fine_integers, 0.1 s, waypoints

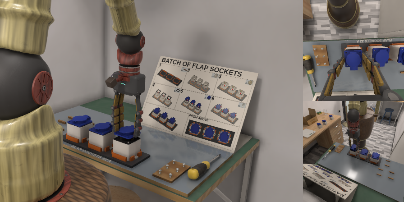R 532 145 115, 0 0 -100, -1 100 0, 62. Camera -309 -507 559, 79 53 -31, 57 -82 5
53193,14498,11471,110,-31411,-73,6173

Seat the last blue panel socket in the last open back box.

53152,14526,10177,110,-31410,-56,5224
